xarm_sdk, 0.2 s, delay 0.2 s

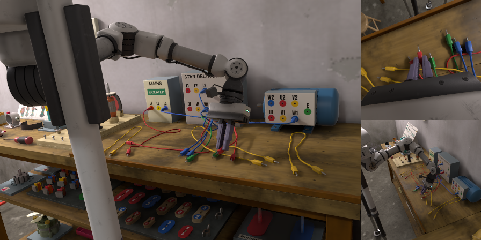R 502 -322 40, -46 19 -87, 39 92 0, 10. Base. Camera -287 -426 343, 93 26 -26, 24 -97 -11
arm.set_servo_cartesian([502.5, -322.0, 40.1, -179.8, -29.8, 157.3])
arm.set_gripper_position(74)
base.move(0.0, 0.0, 0.0)

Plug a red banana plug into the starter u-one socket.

arm.set_servo_cartesian([501.0, -322.8, 61.8, -179.8, -29.8, 148.2])
arm.set_gripper_position(0)
